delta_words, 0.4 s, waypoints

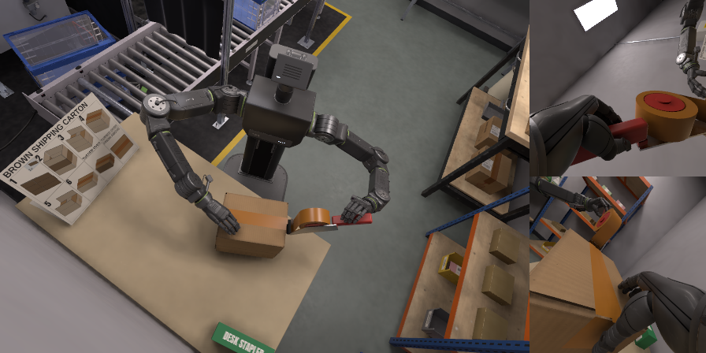R 43 1014 352, 33 92 -22, 77 -40 -51, 81, tips 12 -11 103, 18 90 104, 4 89 105, -11 90 102, -23 86 86. L 440 892 343, -65 22 -73, 47 87 -15, 16, tips 12 -22 105, 17 -51 105, 3 -50 106, -9 -50 100, -23 -49 91. Base. Camera 1972, 16 87 47, 98 -18 0

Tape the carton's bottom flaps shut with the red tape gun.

R left 1 down 2 tipaway 0 close 1t500500501i500499500m499494501l500500500 L left 2 up 2 away 1 cw 2 tipleft 1 close 15t505457477i499518492m501508496r500507497l502506498 B500500500
